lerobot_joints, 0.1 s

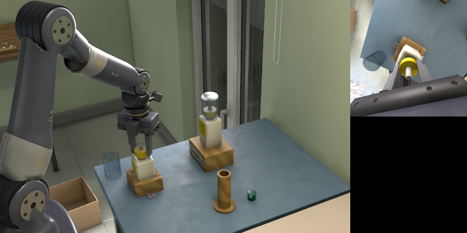R joints -29 33 95 0 52 167, 425 205 134, 0 0 -100, 67 -74 0, 39. Torso joints 511. Base. Camera 65 -857 902, 35 79 -51, 90 -44 -6
{"j1.pos": -29.1, "j2.pos": 32.8, "j3.pos": 95.2, "j4.pos": 0.2, "j5.pos": 52.1, "j6.pos": 167.1, "grip.pos": 36, "t1.pos": 511.4, "forward.pos": 0.0, "left.pos": 0.0, "turn_left.pos": 0.0}

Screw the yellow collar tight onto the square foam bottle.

{"j1.pos": -29.1, "j2.pos": 32.7, "j3.pos": 95.3, "j4.pos": 0.1, "j5.pos": 52.2, "j6.pos": 167.2, "grip.pos": 33, "t1.pos": 511.4, "forward.pos": 0.0, "left.pos": 0.0, "turn_left.pos": 0.0}
